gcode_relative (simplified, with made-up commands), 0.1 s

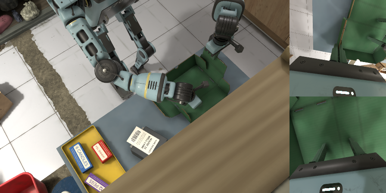R 643 -29 798, 1 42 -91, 100 -3 0, 70. L 579 137 909, -1 -2 -100, -4 -100 2, 2. Base. Camera 914 -465 1914, -35 22 -91, 63 77 -6

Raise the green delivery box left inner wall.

T1 G91 G1 X0.0 Y0.0 Z0.0 A0.0 B0.0 C0.0 S70.3
T2 G91 G1 X-0.3 Y-0.9 Z0.6 A0.0 B-0.2 C0.0 S17.0
